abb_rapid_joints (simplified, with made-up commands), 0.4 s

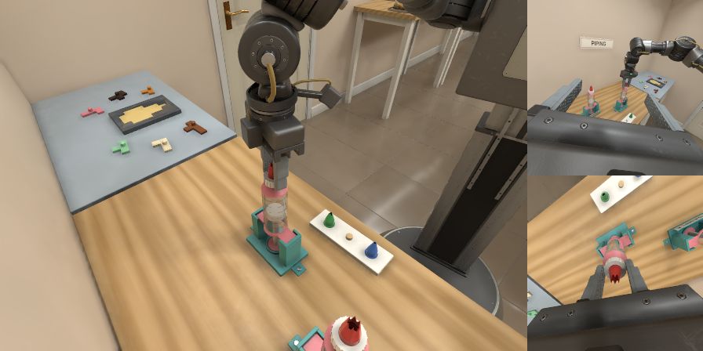R joints 115 25 -124 66 -78 29 154, 634 -327 219, 0 0 -100, 44 90 0, 36. L joints 70 54 -29 139 -49 -10 -71, 471 137 459, 53 -84 -7, -84 -53 -9, 110. Torso joints 763. Base. Camera 903 -94 536, -54 -52 -67, -66 75 -6
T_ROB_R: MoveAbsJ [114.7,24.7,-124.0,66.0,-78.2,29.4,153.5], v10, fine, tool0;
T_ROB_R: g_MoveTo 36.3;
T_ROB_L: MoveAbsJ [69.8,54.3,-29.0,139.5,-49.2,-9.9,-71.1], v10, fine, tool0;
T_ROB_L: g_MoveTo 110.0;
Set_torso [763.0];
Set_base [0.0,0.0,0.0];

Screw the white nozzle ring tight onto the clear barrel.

T_ROB_R: MoveAbsJ [114.6,24.8,-124.0,66.2,-78.1,29.3,153.2], v10, fine, tool0;
T_ROB_R: g_MoveTo 48.3;
